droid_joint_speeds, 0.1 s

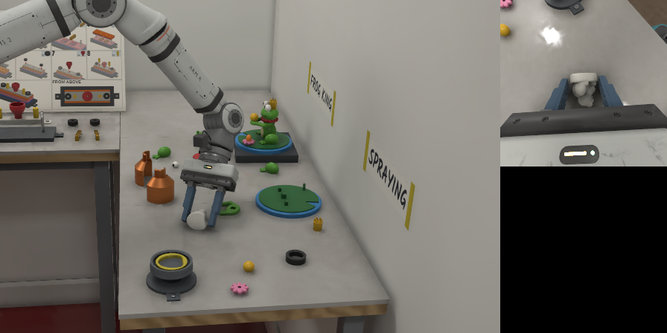R joints 2 61 81 -34 68 149, 598 -132 19, -40 -51 -77, -78 63 -1, 48. Torso joints 527. Camera 186 -1394 732, 35 84 -41, 93 -36 4

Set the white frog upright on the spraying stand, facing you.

[0.00, 0.02, -0.02, 0.00, 0.01, 0.00, 0.89, 0.000]
